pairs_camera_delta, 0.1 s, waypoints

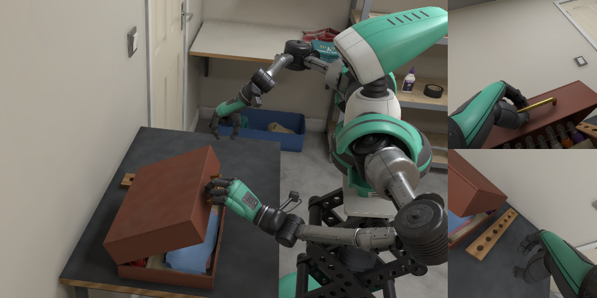R 5 -45 1508, -5 84 53, -100 -8 2, 30, tips 15 24 125, 24 69 125, 6 69 125, -10 40 66, -22 40 59. L -28 109 1194, -78 3 62, 40 80 46, 5, tips 14 -36 124, 23 -56 125, 6 -57 126, -10 -40 66, -21 -39 59. Base. Camera 931, 6 -84 -53

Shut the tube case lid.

R: position x=+0 y=+0 z=+0 rotation rx=-0.1 ry=+0.3 rz=+0.4 grip=+1 thumb thumb_x=+0 thumb_y=+0 thumb_z=+0 index index_x=+0 index_y=+0 index_z=+0 middle middle_x=+0 middle_y=+0 middle_z=+0 ring ring_x=+0 ring_y=+0 ring_z=+0 little little_x=+1 little_y=+0 little_z=-1 | L: position x=+34 y=+70 z=+38 rotation rx=-0.3 ry=+0.5 rz=-0.6 grip=-1 thumb thumb_x=+0 thumb_y=-1 thumb_z=+0 index index_x=+0 index_y=-1 index_z=+1 middle middle_x=+0 middle_y=+0 middle_z=+0 ring ring_x=+0 ring_y=+0 ring_z=+0 little little_x=+0 little_y=+0 little_z=+0 | base forward=+0 left=+0 turn_left=+0.0
